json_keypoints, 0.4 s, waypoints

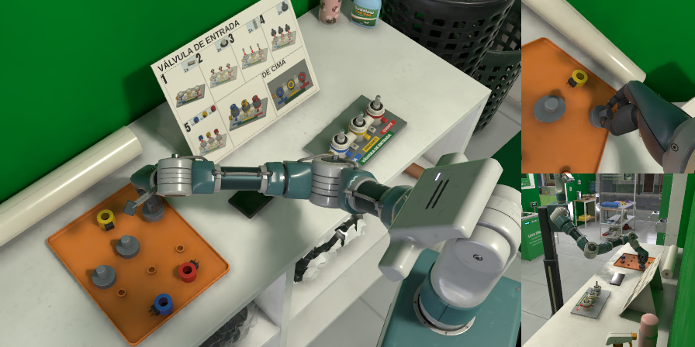R 679 -197 960, 0 1 -100, 92 -38 0, 5, tips 15 32 124, 16 60 125, 6 44 70, -10 40 62, -21 40 56. Base. Camera 147 392 2127, 23 -54 -81, -91 -41 1
{"arm": {"points": [679.0, -197.9, 1080.3, 667.5, -192.3, 960.3, 690.9, -202.0, 960.3], "thumb": [15.0, 31.7, 124.1], "index": [15.6, 60.5, 125.1], "middle": [6.4, 43.7, 70.0], "ring": [-10.1, 40.3, 62.0], "little": [-20.8, 39.6, 55.9]}, "base": [0.0, 0.0, 0.000]}

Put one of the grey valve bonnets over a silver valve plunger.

{"arm": {"points": [641.1, -236.7, 1118.0, 632.5, -231.1, 998.0, 650.1, -240.5, 997.9], "thumb": [16.0, 37.7, 123.1], "index": [16.6, 55.5, 124.1], "middle": [6.4, 43.7, 66.0], "ring": [-10.1, 40.3, 59.0], "little": [-20.9, 40.7, 52.7]}, "base": [0.0, 0.1, 0.000]}
